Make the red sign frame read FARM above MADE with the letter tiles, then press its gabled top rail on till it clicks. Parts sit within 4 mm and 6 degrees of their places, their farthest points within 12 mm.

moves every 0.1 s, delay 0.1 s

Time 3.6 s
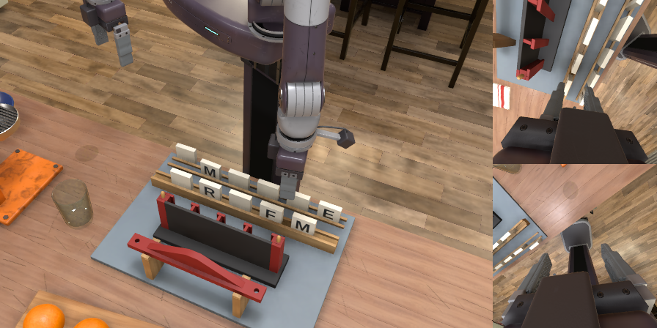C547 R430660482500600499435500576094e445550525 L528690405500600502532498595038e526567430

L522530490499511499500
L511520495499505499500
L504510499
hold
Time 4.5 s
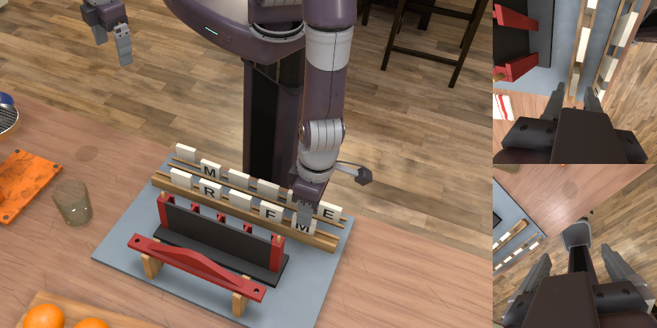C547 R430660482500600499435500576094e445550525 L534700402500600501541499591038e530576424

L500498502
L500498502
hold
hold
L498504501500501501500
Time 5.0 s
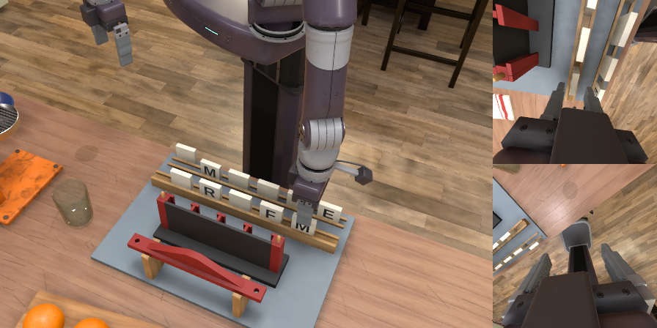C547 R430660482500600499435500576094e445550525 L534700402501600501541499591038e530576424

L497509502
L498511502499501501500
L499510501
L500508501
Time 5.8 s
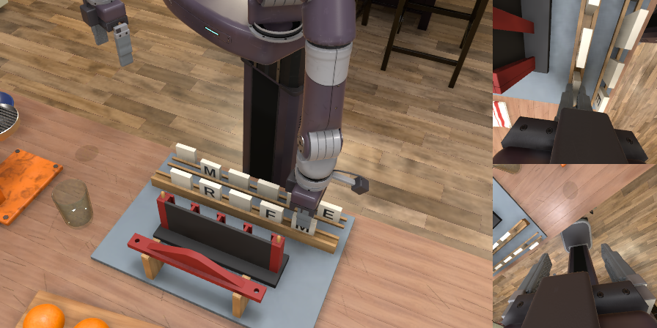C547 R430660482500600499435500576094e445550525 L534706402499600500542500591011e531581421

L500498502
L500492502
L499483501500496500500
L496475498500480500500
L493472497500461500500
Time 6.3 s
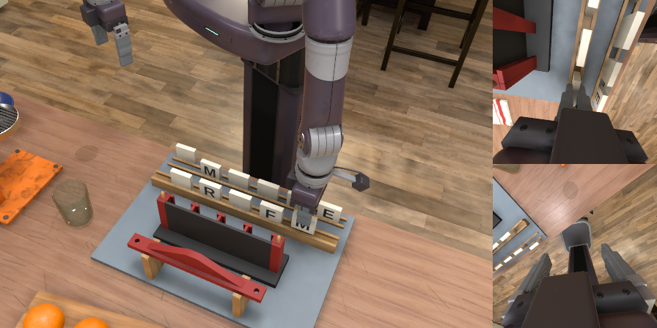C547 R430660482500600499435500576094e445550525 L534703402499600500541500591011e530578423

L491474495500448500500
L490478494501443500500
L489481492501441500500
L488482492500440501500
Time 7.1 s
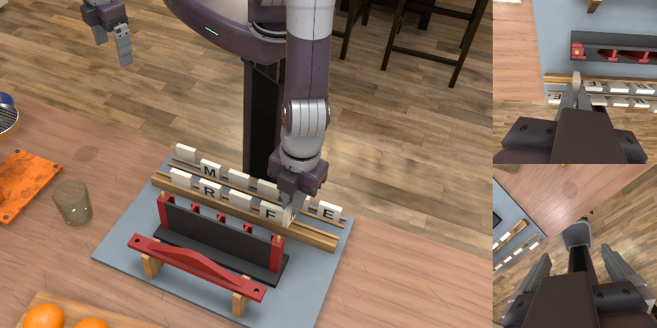C547 R430660482500600499435500576094e445550525 L524685395500600500406500534011e522566430

L485486490500440500500
L485486490500440501500
L484488489500440501500
L484490489500442501500
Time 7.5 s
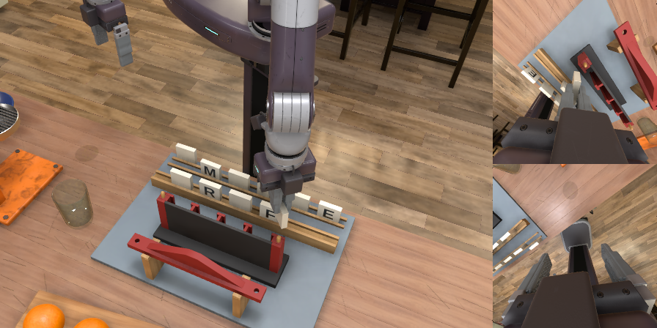C547 R430660482500600499435500576094e445550525 L517679390500600500413500451011e518565431

L483495488500454500500
L483500488499467500500
L488508493499482500500
L495513498
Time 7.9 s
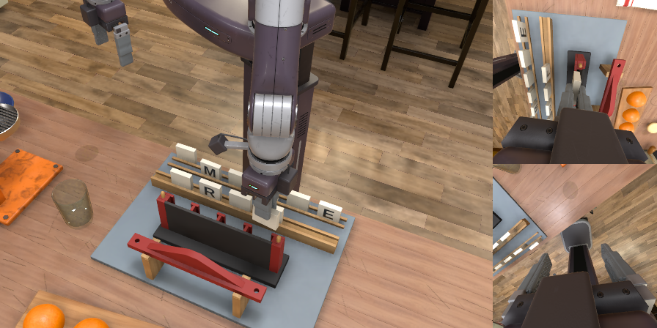C547 R430660482500600499435500576094e446550525 L510679385500600500456500410011e514567429

L500509501
L501503502
hold
hold
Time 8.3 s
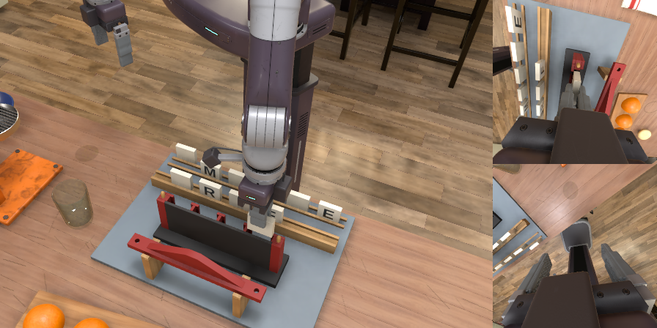C547 R430660482500600499435500576094e446550525 L510682385500600500458500409011e514569428

hold
hold
L500501501
L500504501501500500500
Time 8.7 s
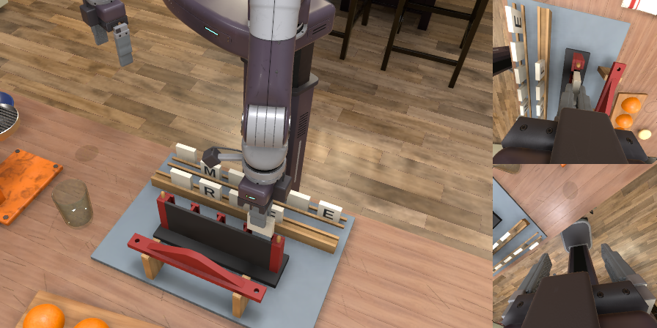C547 R430660482500600499435500576094e445550525 L510682385500600500458500409011e514569428

L500507502
L499511502
L499515501
L500517501
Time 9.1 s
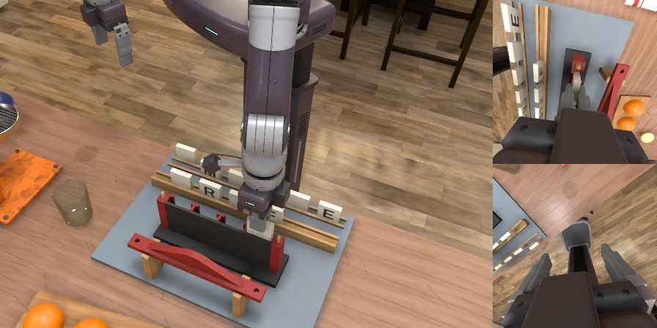C547 R430660482500600499435500576094e445550525 L510687385500600501458501409011e513573425

L501515502
L500510502
L500504502
hold
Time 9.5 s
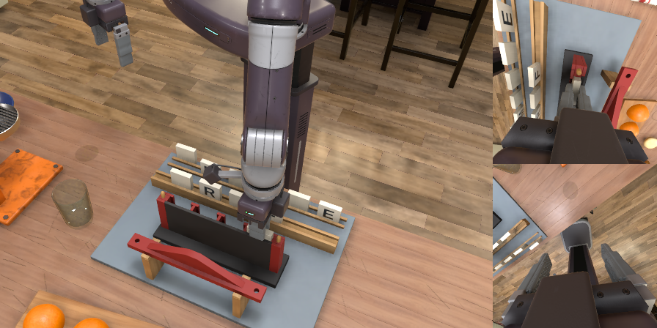C547 R430660482500600499435500576094e446550525 L510693385500600501458501409011e513576423

hold
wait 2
L500499501500500500527
hold
hold
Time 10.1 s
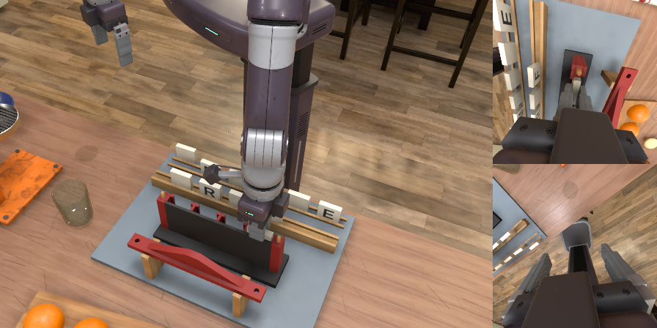C547 R430660482500600499435500576094e445550525 L510693385500600501458501409038e513576423

hold
L501496503
L502492505
L506491513
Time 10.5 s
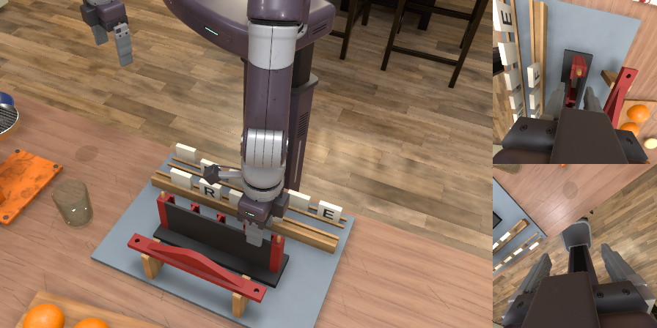C547 R430660482500600499435500576094e445550525 L510692385500600501458501409038e513576423

L513494525
L520500536
L526508545
Re500501499 L528514549e520496503
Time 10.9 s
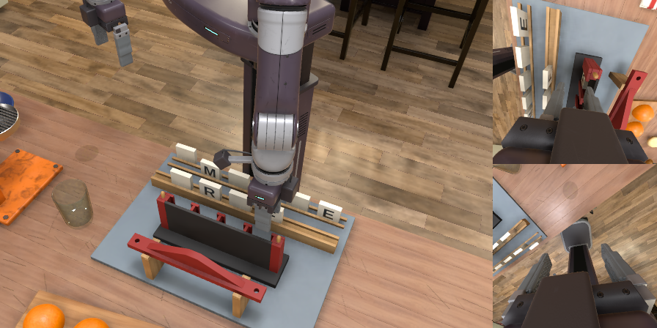C547 R430660482500600499435500576094e445550525 L517691396500600501458500409038e519570428

L528518550500499500500
L525520546
L521521539
Re500499500 L516520530e517517507
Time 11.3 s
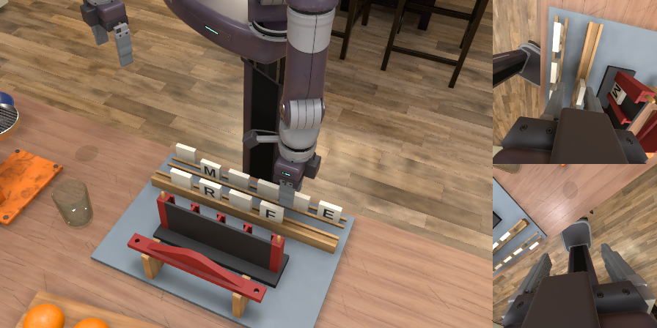C547 R430660482500600499435500576094e445550525 L528698414500600500459500409038e528573427

Re500499500 L510517520e511517511
Re500499500 L505512512e506513509
Re500498499 L502505505e503506504
Le502502500
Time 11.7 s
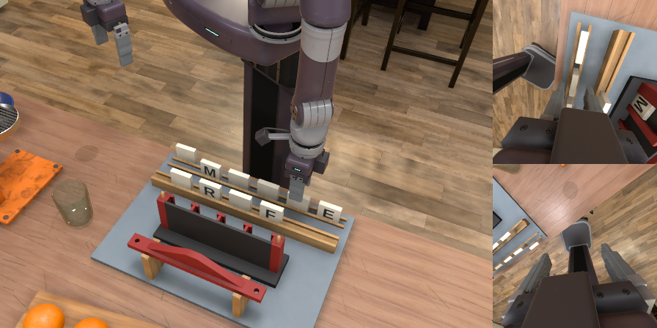C547 R430660482500600499435500576094e445550525 L532705421500600501459500409038e531578430

hold
hold
L499504501500501500500
L499508501499502500500
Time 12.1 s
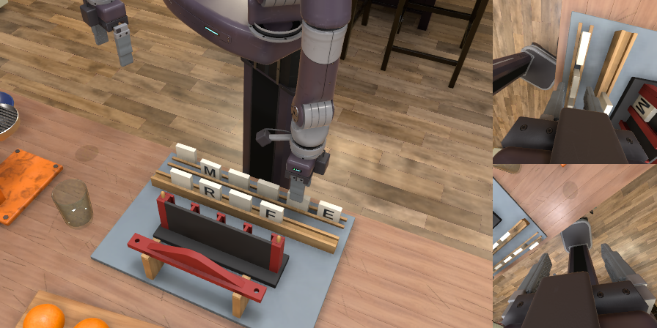C547 R430660482500600499435500576094e445549524 L533705421500600501459501409038e531578430

L500511501
L500510501
Re501500500 L500508502500500500500e502508493
L500505501500500500462
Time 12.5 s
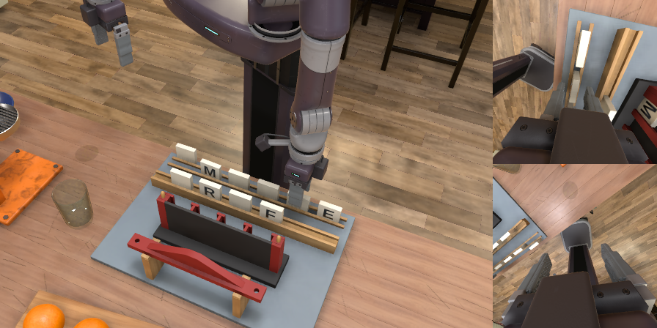C547 R430660482500600499435500576094e445549525 L532710421500600500457500410038e531582428

L500502501
hold
hold
L500498501
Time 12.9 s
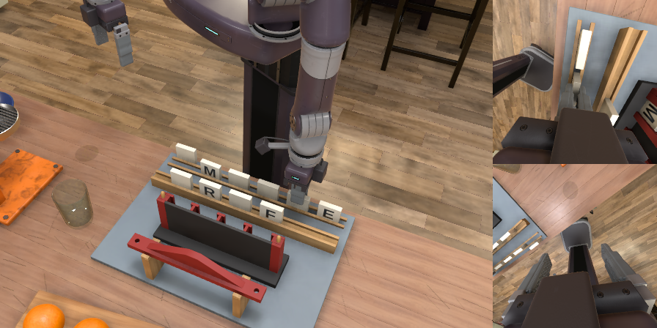C547 R430660482500600499435500576094e445549525 L532711421500600500457500410011e531584427

L500492501
L499484501e497486511
Re501501502 L498474500e493479521
L495468497
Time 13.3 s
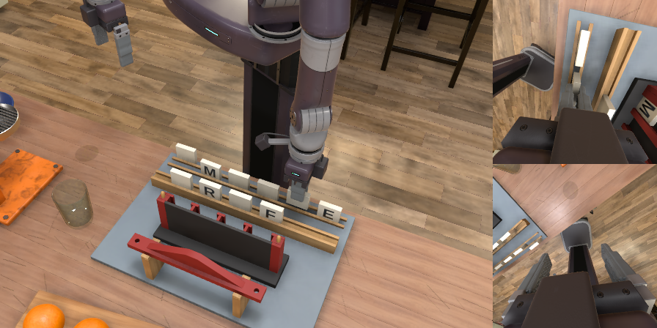C547 R430660482500600499435500576094e445550525 L532707421500600500457500410011e531581429

L485465487
L474466477
L465467468
L459469464500499500500
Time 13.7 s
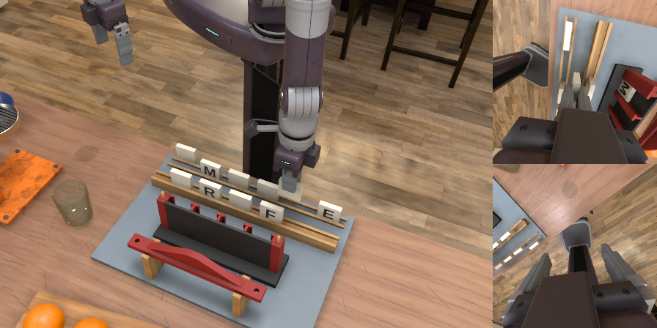C547 R430660482500600499435500576094e445550525 L523692413501600500457501410011e521568437

L456471461
L456474461500499501500
L459480464
L463488468
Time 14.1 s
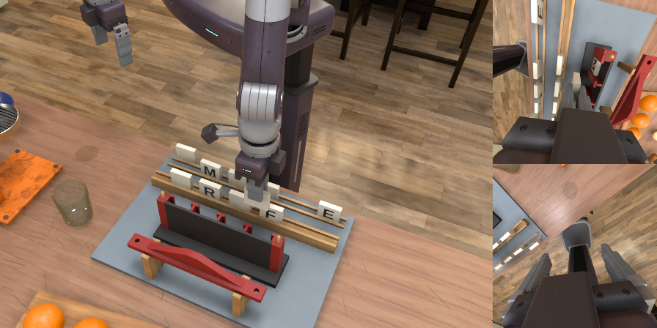C547 R429660482500600499435500576094e445550525 L505682397501600501458501409011e511567436

L474497478
L485504488
L494504495
hold
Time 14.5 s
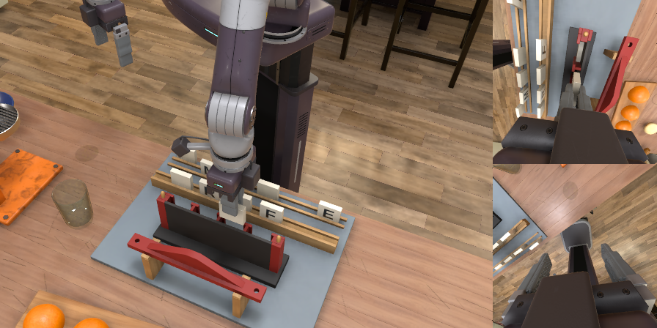C547 R430660482500600499435500576094e446550525 L497682390500600501458501409011e507570433

hold
L500499502
hold
hold
L500501502
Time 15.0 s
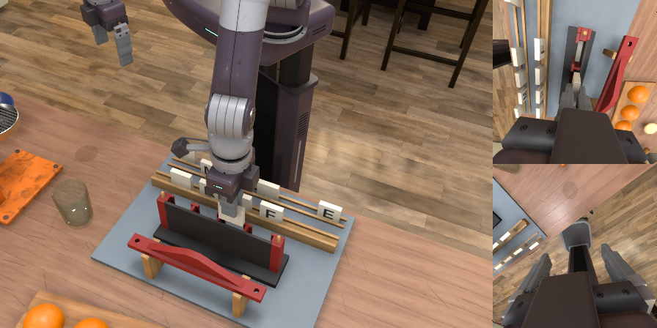C547 R430660482500600499435500576094e445550525 L497682390500600501458501409011e507570433

L501503502
L501507502
L500511501
L500516501
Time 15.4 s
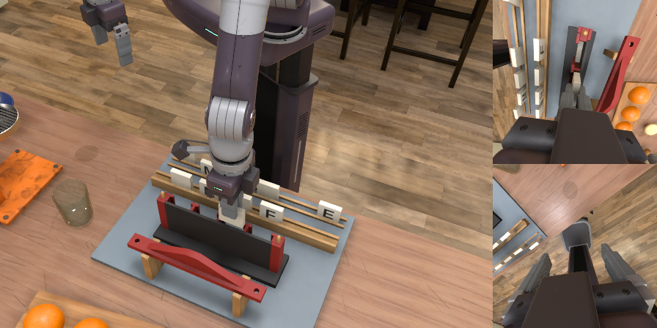C547 R430660482500600499435500576094e445550525 L497684391500600501458501409011e506571432

L500517501
L500515501
L500510501
L500504501
